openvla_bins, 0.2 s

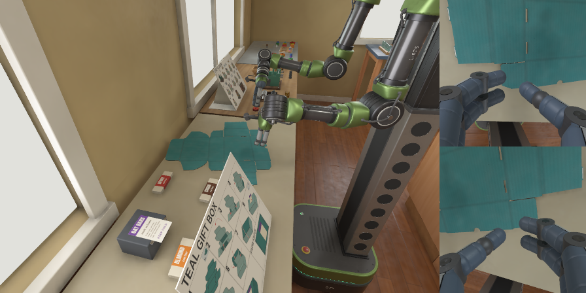R 194 -227 1261, -15 92 36, 6 -36 93, 15, tips 0 -16 145, 12 16 147, -12 16 147. L 161 -29 972, -11 65 75, 13 -74 66, 15, tips 0 16 145, 12 -16 146, -12 -16 146. Base. Camera 1554, -3 -82 -57

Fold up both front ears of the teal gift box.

128 128 129 128 128 128 30 128 128 128 128 128 128 128 128 128 128 128 129 128 128 128 30 128 128 128 128 128 128 128 128 128 122 97 140
